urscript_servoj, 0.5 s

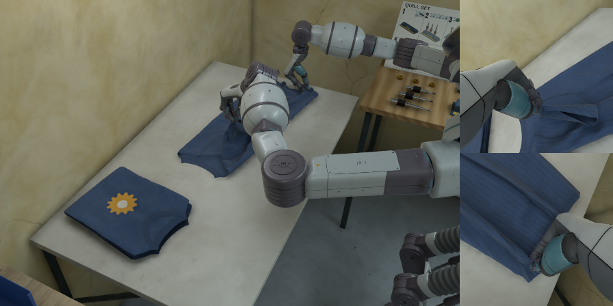R joints 83 52 -48 72 68 -97 19, 737 -490 835, -63 8 -77, 77 -9 -64, 0, tips 20 47 154, 28 64 155, 6 61 154. L joints 110 28 -82 93 51 -73 58, 852 -8 965, 1 0 -100, -99 15 -1, 0, tips 20 -54 153, 30 -69 155, 7 -61 154. Torso joints 420. Base. Camera 253 1228 1989, 34 -67 -66, -90 -44 -1
servoj([1.4529, 0.9126, -0.8443, 1.2640, 1.1786, -1.6915, 0.3238]) # right
rq_move(255) # right
set_thumb([0.020, 0.047, 0.154]) # right
set_index([0.028, 0.064, 0.155]) # right
set_middle([0.006, 0.061, 0.154]) # right
servoj([1.9133, 0.4965, -1.4230, 1.6179, 0.8851, -1.2784, 1.0174]) # left
rq_move(255) # left
set_thumb([0.020, -0.054, 0.153]) # left
set_index([0.030, -0.069, 0.155]) # left
set_middle([0.007, -0.061, 0.154]) # left
set_torso([0.420])
set_base([0.000, 0.000, 0.0000])

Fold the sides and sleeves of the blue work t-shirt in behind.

servoj([1.4516, 0.9121, -0.8452, 1.2633, 1.1776, -1.6903, 0.3233]) # right
set_thumb([0.023, 0.069, 0.147]) # right
set_index([0.028, 0.048, 0.150]) # right
set_middle([0.007, 0.056, 0.152]) # right
servoj([1.9538, 0.5579, -1.4005, 1.7749, 0.9294, -1.3730, 1.0691]) # left
set_thumb([0.023, -0.072, 0.146]) # left
set_index([0.029, -0.055, 0.150]) # left
set_middle([0.006, -0.058, 0.153]) # left
set_base([0.000, 0.000, 0.0001])
